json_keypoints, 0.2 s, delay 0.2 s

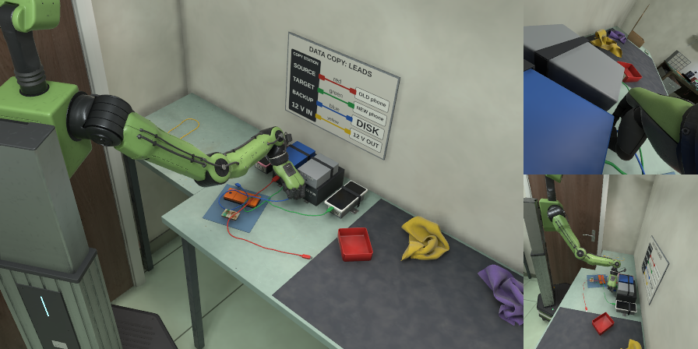R 418 -585 26, 1 3 -100, -57 -82 -3, 0, tips 15 39 107, 19 52 109, 7 45 63, -10 43 56. Base. Camera -965 -794 1305, 74 17 -65, 23 -97 1
{"arm": {"points": [416.8, -588.8, 145.5, 424.1, -576.8, 25.9, 412.7, -593.2, 25.2], "thumb": [15.4, 38.9, 106.5], "index": [19.0, 51.7, 108.7], "middle": [6.6, 44.8, 62.6], "ring": [-10.2, 43.0, 55.6]}, "base": [0.0, 0.0, 0.000]}

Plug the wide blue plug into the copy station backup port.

{"arm": {"points": [427.7, -597.8, 145.5, 437.1, -583.0, 26.4, 425.7, -599.8, 25.1], "thumb": [20.8, 60.5, 91.6], "index": [24.0, 31.6, 91.7], "ring": [-10.2, 43.7, 55.8]}, "base": [-0.1, 0.0, -0.001]}
